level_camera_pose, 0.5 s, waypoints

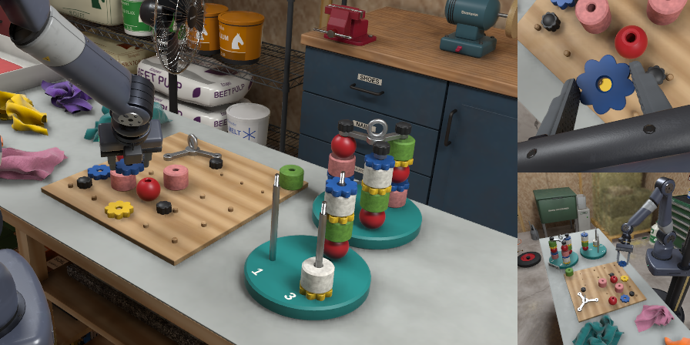R -232 582 1168, -17 80 58, 96 0 28, 53. Base. Camera 719, 2 45 89, 100 -4 0
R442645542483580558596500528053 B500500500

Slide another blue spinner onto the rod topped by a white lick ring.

R479628516493580560599500512043
